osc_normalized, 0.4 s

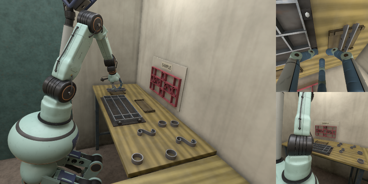R 277 415 73, 23 30 -92, 34 86 37, 26, tips 0 -21 147, 18 11 146, -18 11 146. Base. Camera 209 -833 507, 18 92 -34, 98 -17 8

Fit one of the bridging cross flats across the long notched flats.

[0.001, 0.340, -0.014, -0.275, 0.098, 0.357, 0.63, 0.000, 0.000, 0.000, 0.000, 0.000, 0.000, 0.000, 0.000, 0.000, 0.000, 0.000, 0.000]
